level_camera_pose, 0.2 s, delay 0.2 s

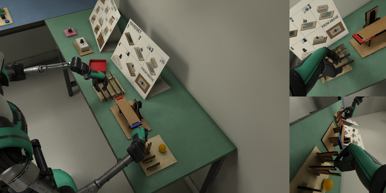R 43 1193 770, 52 76 39, -45 -15 88, 0, tips 15 40 124, 17 54 126, 6 44 70, -10 40 62, -21 39 56. L -207 1197 1102, 8 98 -17, -88 -1 -48, 14, tips 15 -32 125, 23 -61 125, 6 -61 125, -10 -40 66, -22 -39 60. Base. Camera 1266, 3 75 66, 100 -4 0
R511798443552576539455485588000t500500500i500500500m500500500r500500500l500500500 L448799526508598483412499452014t500500500i500500500m500500500r500500500l500500500 B500500500

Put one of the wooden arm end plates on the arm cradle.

R511797443t501511496i501489496m500500495r500500495l500501497 Li501500500
